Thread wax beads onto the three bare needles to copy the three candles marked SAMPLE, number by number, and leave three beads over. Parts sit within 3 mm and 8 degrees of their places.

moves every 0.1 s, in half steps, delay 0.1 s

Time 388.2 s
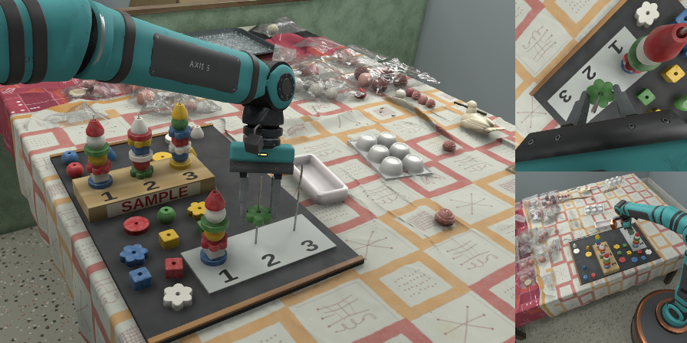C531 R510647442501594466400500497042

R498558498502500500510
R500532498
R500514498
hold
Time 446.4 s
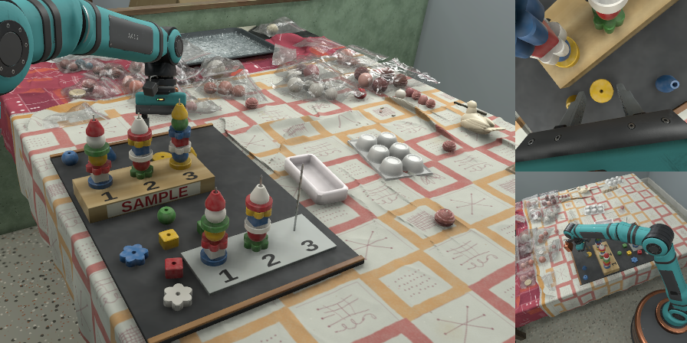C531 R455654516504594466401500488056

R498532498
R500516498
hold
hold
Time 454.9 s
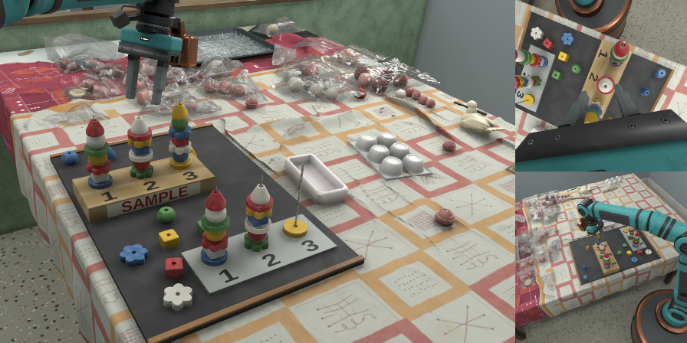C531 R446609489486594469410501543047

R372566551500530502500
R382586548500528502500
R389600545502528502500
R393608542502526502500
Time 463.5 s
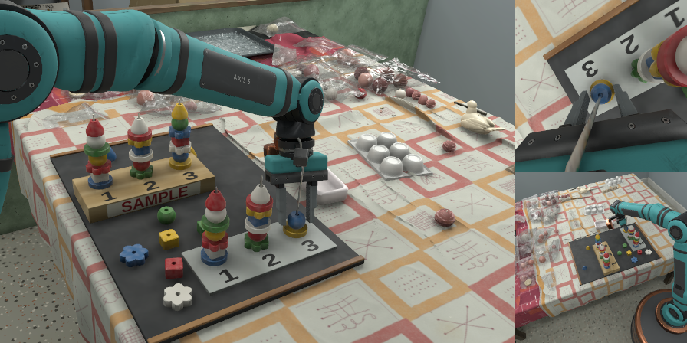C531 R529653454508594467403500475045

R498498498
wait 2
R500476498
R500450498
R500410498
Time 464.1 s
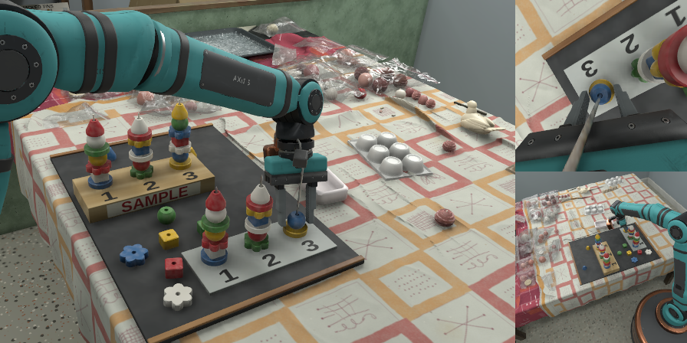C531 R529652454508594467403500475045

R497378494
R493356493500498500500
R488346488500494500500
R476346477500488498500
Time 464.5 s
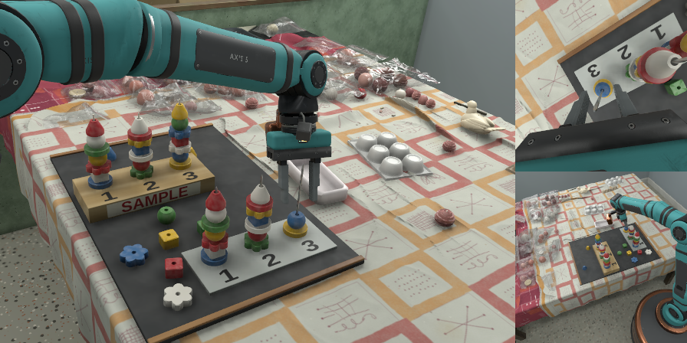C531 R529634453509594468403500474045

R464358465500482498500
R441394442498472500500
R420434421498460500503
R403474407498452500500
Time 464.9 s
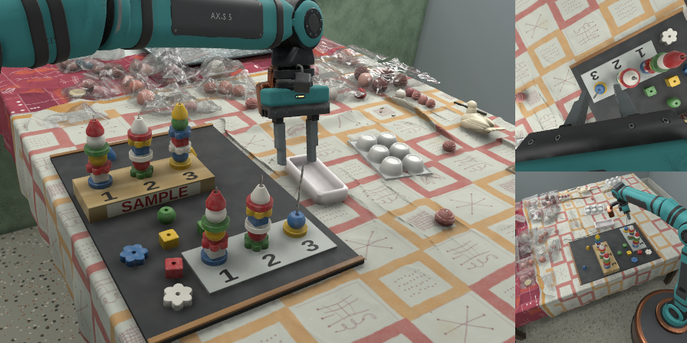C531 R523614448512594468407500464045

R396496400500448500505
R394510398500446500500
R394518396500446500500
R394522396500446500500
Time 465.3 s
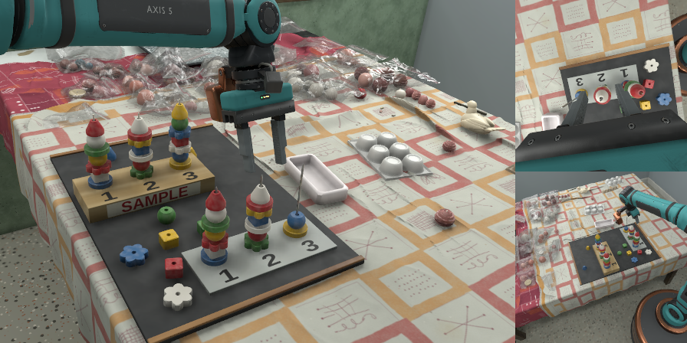C531 R507613433521594473420500440050

R396530398500448500500
R403554407500452500500
R415582418500458502503
R427608430500464502500
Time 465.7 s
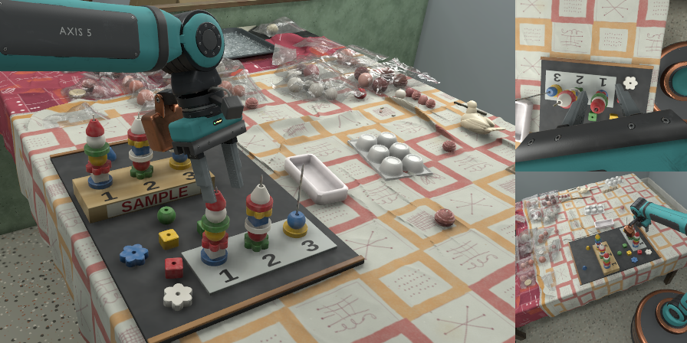C531 R491619418528594479440500420052

R439624440500470502500
R446622449500474500500
R455612458500478500500
R467588470
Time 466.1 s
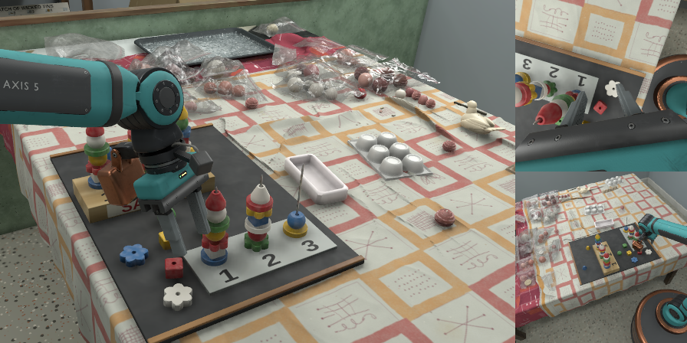C531 R482638408531594484454500411053

R479564481500490502500
R488538490
hold
hold
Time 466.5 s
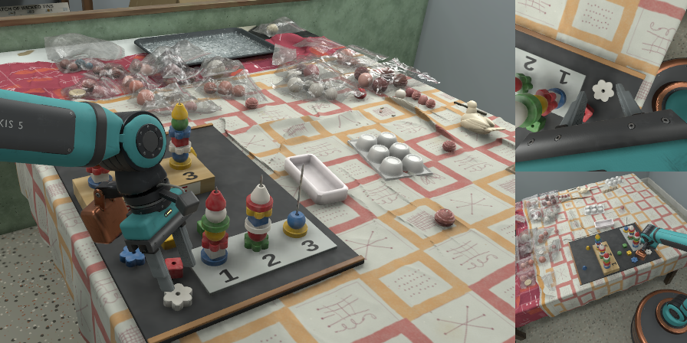C531 R479648405531594486459500409053

hold
hold
R498512500
R498526500500502500500
R498542500
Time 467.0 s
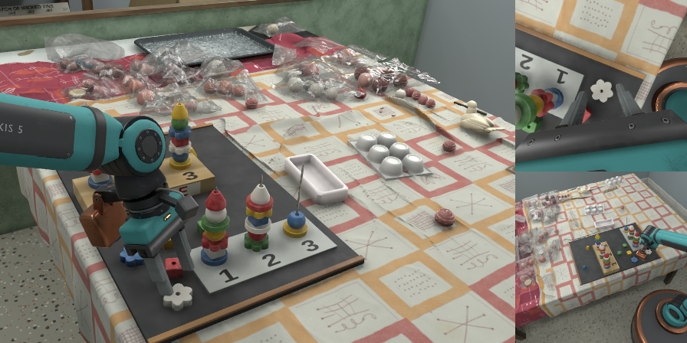C531 R479649405531594486459500409053

R498550498
R498544498
R500532498
R500518500
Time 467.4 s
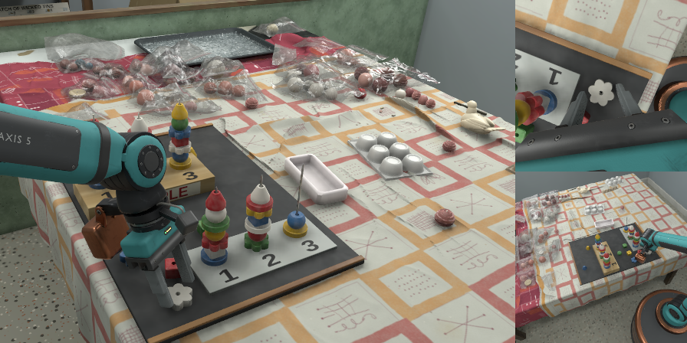C531 R479657405531594485459499409053

hold
hold
R498500498502500500480
hold
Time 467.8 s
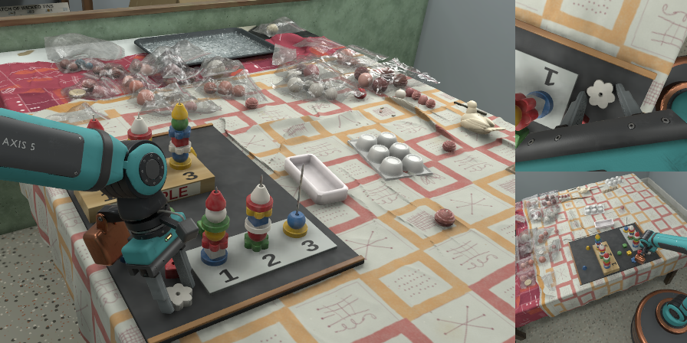C531 R479658406531594486459500409052

hold
hold
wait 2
R500480500
R502456502
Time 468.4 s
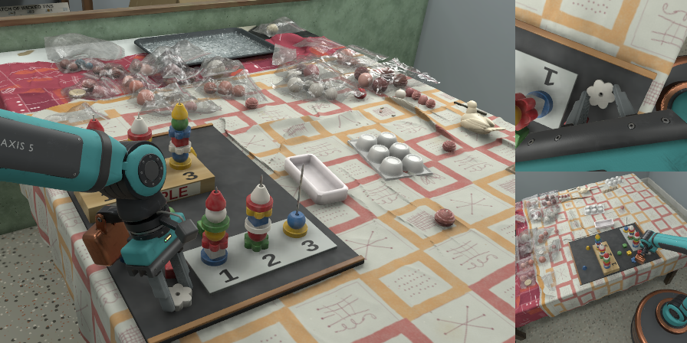C531 R479658405531594486459500409042

R512420512
R526392524
R538374537500502498500
R545366544
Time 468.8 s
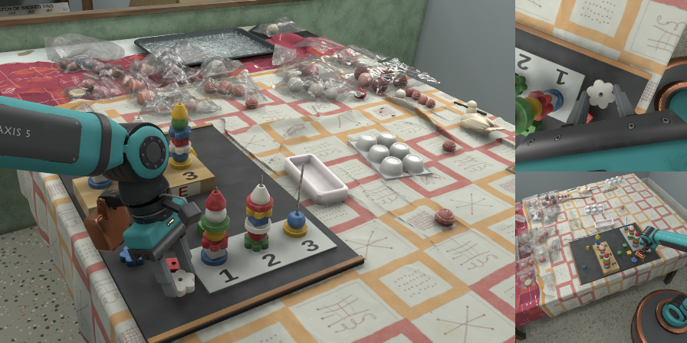C531 R481647408531594487459500409042

R547364546
R550368549498502500500
R561382560498502500500
R575402572498504500500
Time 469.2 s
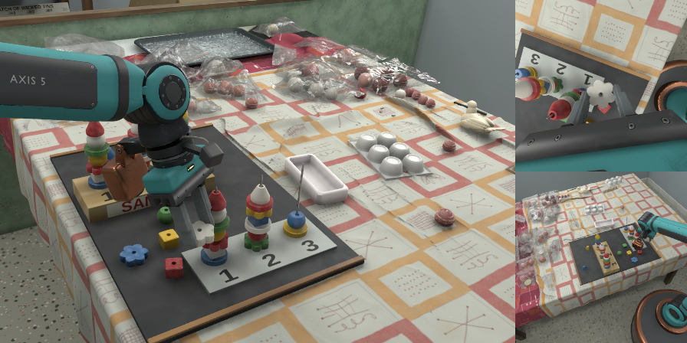C531 R489626415531594486458500409042

R590432586500504498500
R599456595500504498500
R604474600500504498500
R606484604
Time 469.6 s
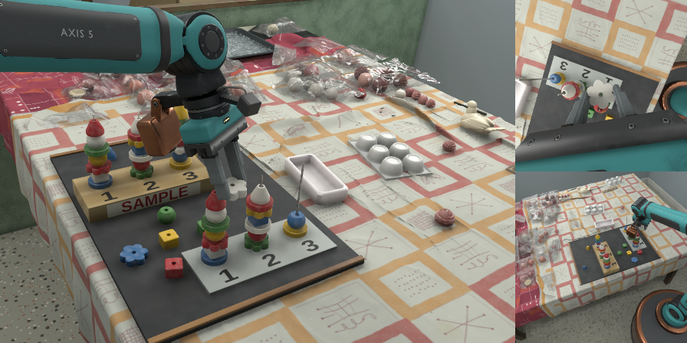C531 R502616428530594485456500410042

R608490603500504498500
R606494602502504498500
R599498595
R585500580502504500500
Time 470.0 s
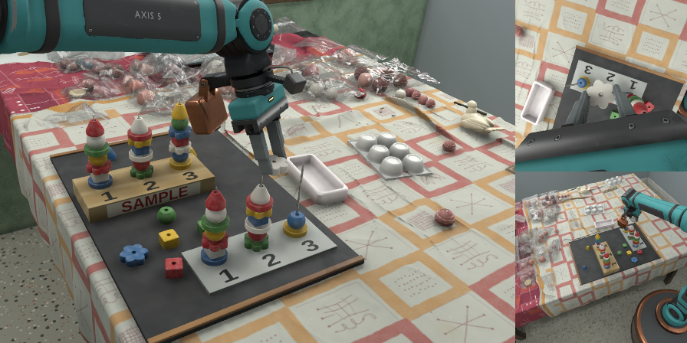C531 R519614444530594484454500411042

R561508558
R535514533
R516514514
hold
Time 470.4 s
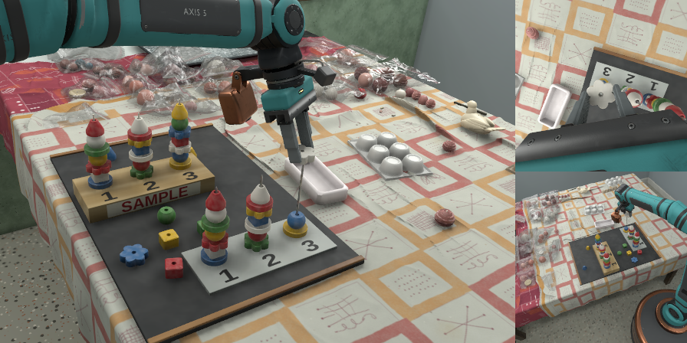C531 R529616453530594484452500412042

hold
hold
hold
R500500498
R500504498
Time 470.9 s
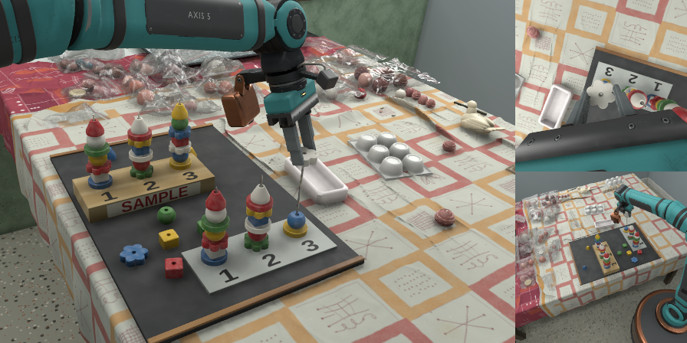C531 R529617454530594484452500412042

R500510498
R500520498
R500534498
R500552498
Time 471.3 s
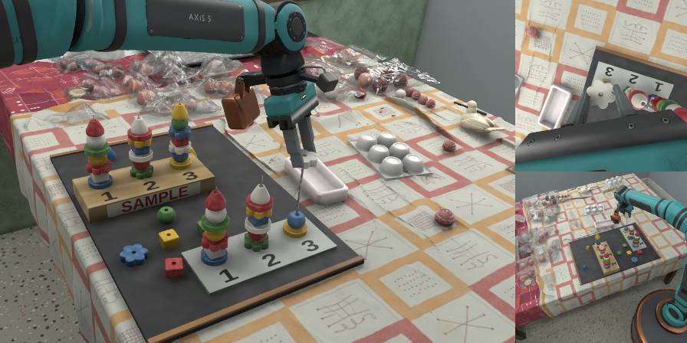C531 R529619454530594484452500412042

R500580498
R500604498
R500614498
R498610498
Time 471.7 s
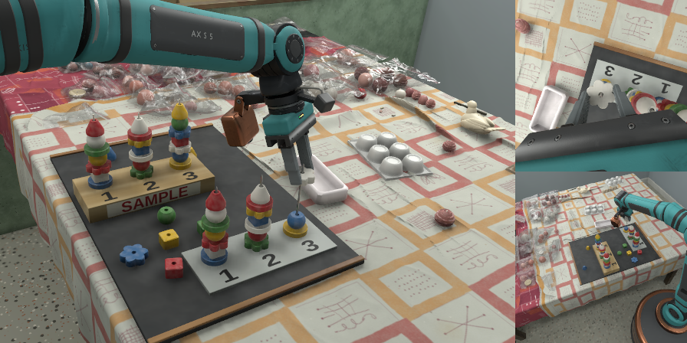C531 R529632454530594484452500412042

R498588498
R498562498500500500511
R498534498
hold
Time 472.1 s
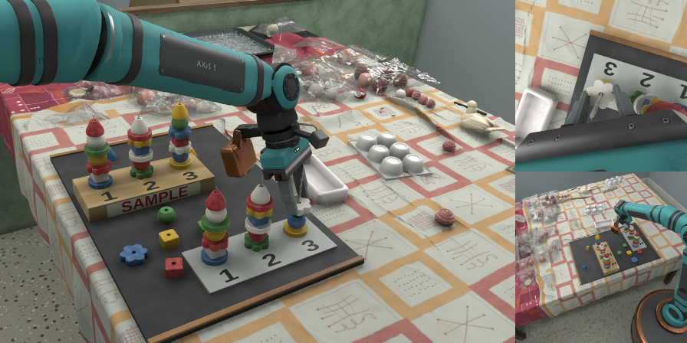C531 R529646454530594484452500412052

hold
hold
hold
R500476498
R500452498
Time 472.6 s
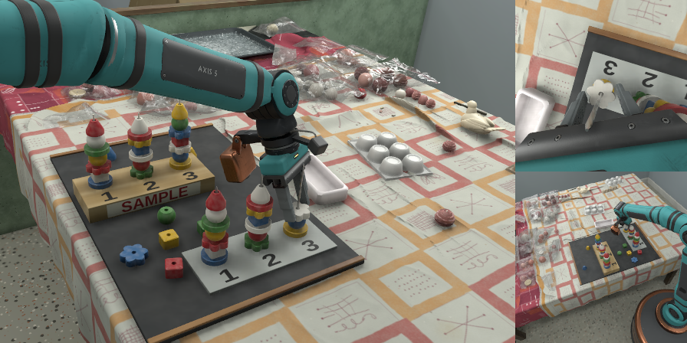C531 R529647454530594483452500412053

R497410496502498500500
R493378495
R489356492500496500500
R480350487500494500497
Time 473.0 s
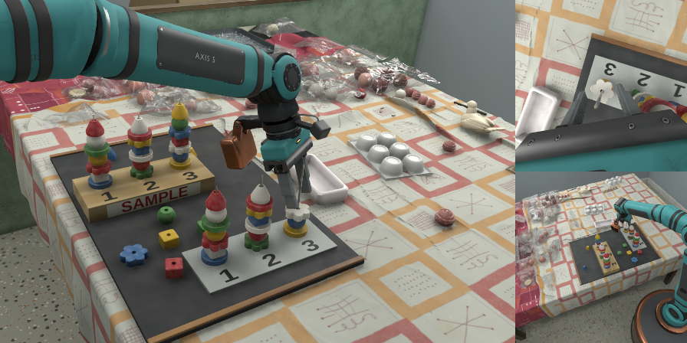C531 R529634454530594484453500412053

R455370472500484500500
R427396454500474498496
R398434436500466498500
R380466427500460500500
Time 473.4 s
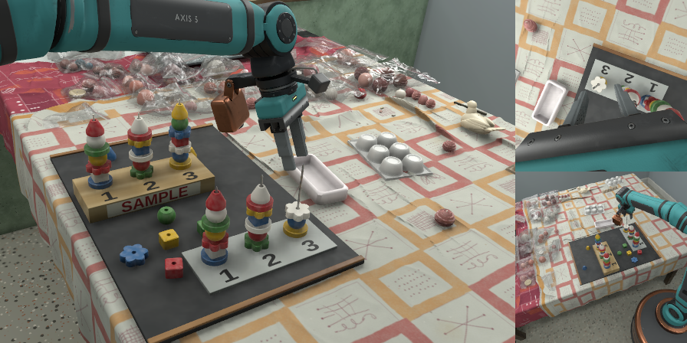C531 R522615450532594487461500408047

R371490422500456500500
R369504420500456500495
R369518418500456500500
R373534422500456500500
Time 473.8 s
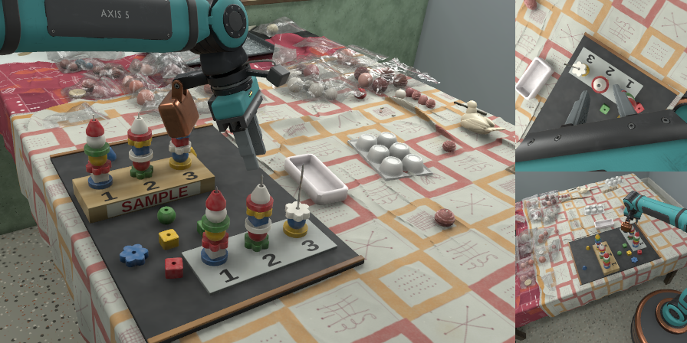C531 R502613438534594495484500401042

R385562430500460502500
R400588438498466502500
R418614450498472502500
R433628459500478502497
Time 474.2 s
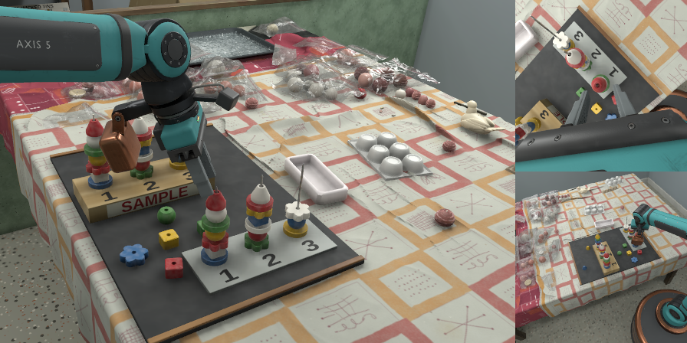C531 R485623427535594502505500400042

R445628468500482502500
R453616473500486500500
R467590481500490500500
R480564489
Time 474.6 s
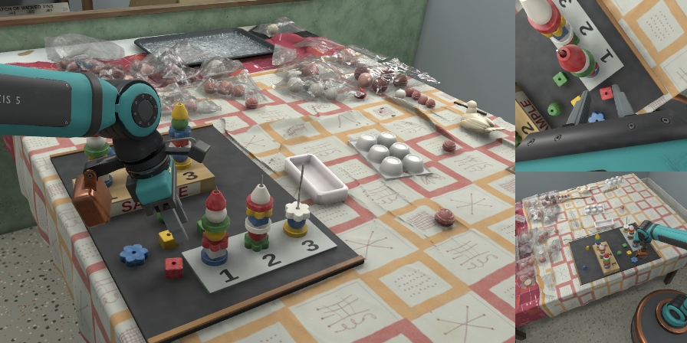C531 R477642423534594505514500401039

R489536494
hold
R498504498
hold
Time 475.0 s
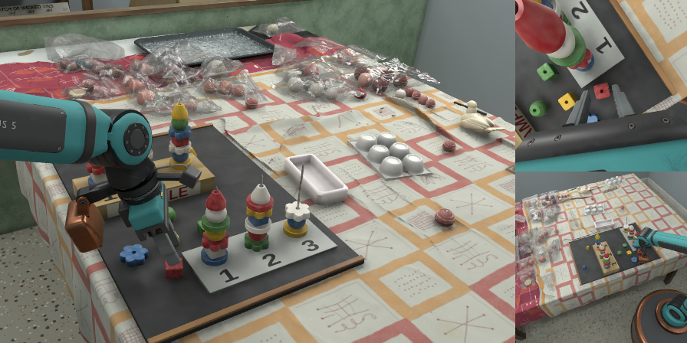C531 R475649421534594505516500401039

hold
hold
R498510500500496500500
R498524500500494500500
R498538500
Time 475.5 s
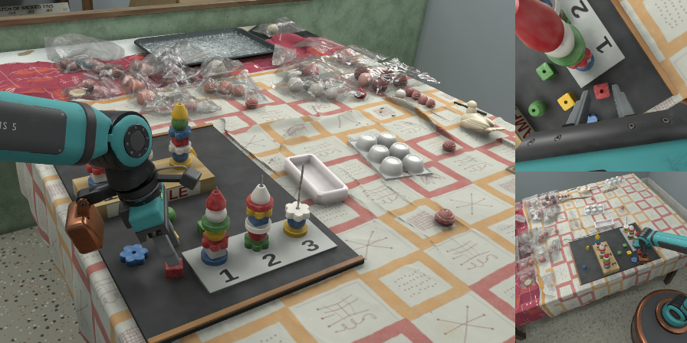C531 R475650422534594506517500402039

R498544498
R498540498
R498528498
R498516498
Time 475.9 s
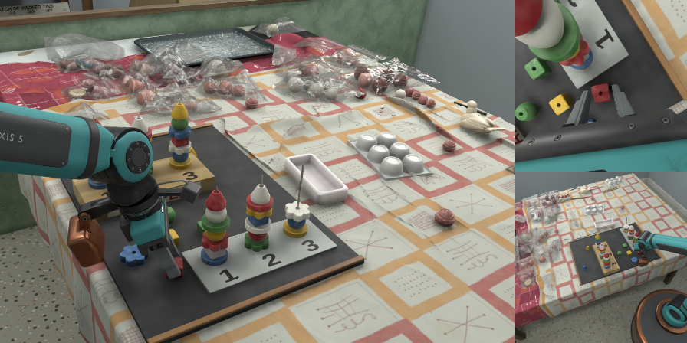C531 R475656422534594506519500402039

hold
hold
R500500500500500500480
hold
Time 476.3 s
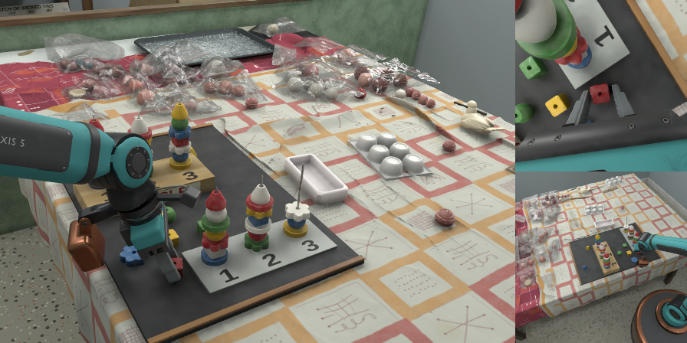C531 R475657421534594506519500402029

hold
hold
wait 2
R498476498
R500450500
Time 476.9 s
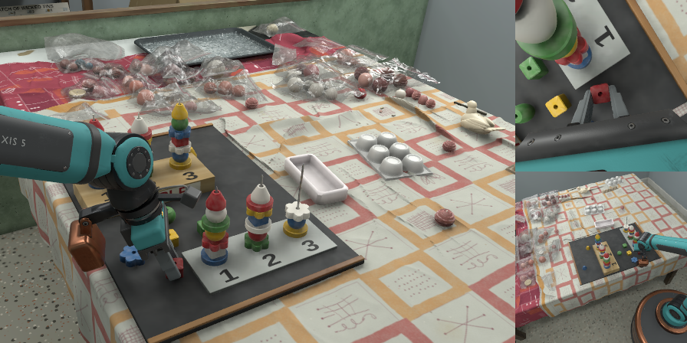C531 R475657422534594506519500402029

R507412503500506500500
R515380508500510500500
R524360513500516500500
R529350516500518500500
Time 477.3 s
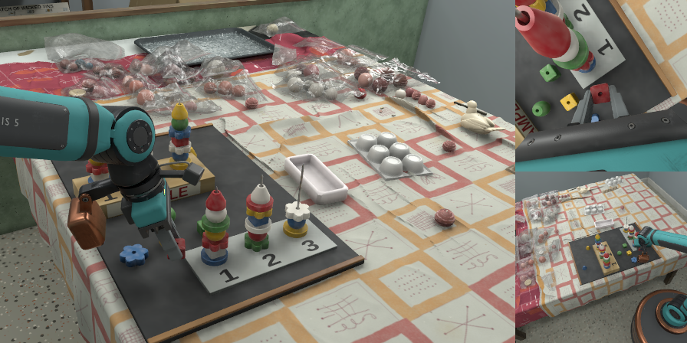C531 R477642423534594505515500401029

R533348519500522500500
R538352523500526498500
R551376531500534498500
R564410539500542498500
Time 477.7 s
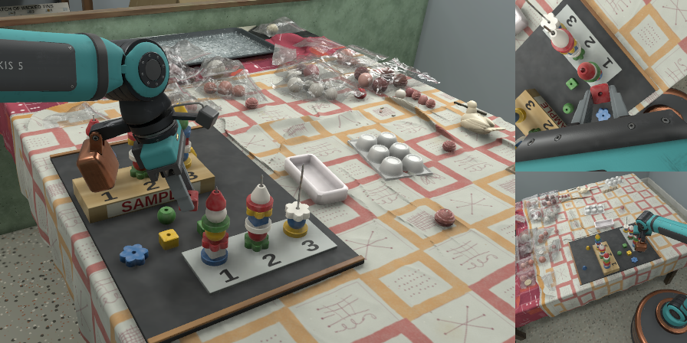C531 R483619426534594501502500400029

R577446545500550500500
R584474548500554500500
R584490548500554500500
R584498550500554498500
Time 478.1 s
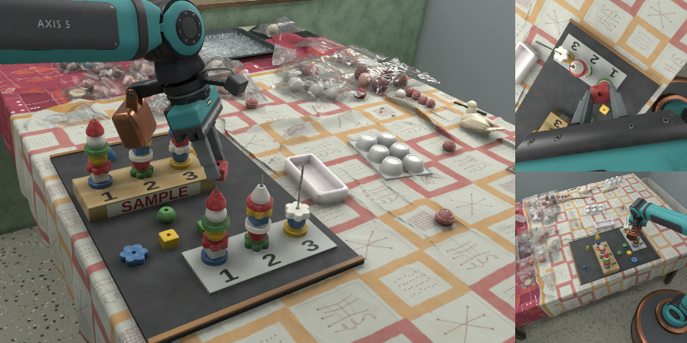C531 R495613433532594492474500403029

R584500550500554498500
R584500548500554498500
R584500548500554498500
R584498548500554498500
